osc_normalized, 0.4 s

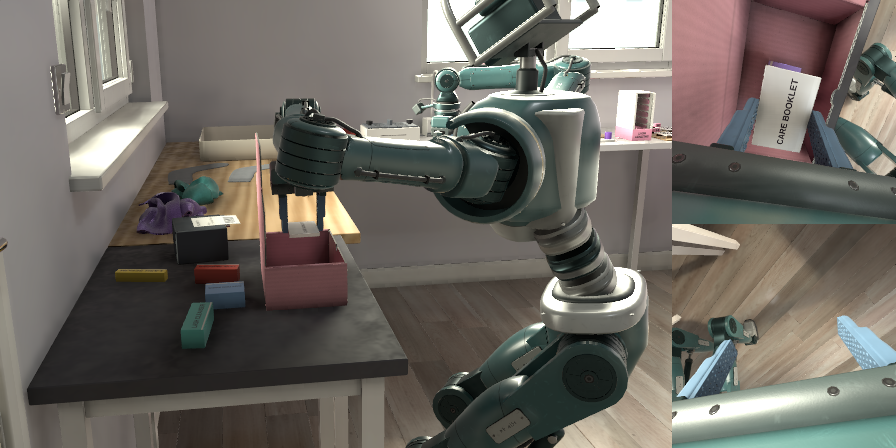R 314 -475 144, 0 0 -100, 0 -100 0, 110. L 390 190 132, 10 -17 -98, -84 -55 1, 54. Base. Camera -205 1312 480, 41 -87 -26, -91 -42 -1

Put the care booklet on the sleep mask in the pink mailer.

[0.000, 0.000, 0.000, 0.000, 0.000, 0.000, -1.00, 0.010, -0.018, -0.002, 0.007, -0.005, -0.001, 0.06, 0.000, 0.000, 0.000]
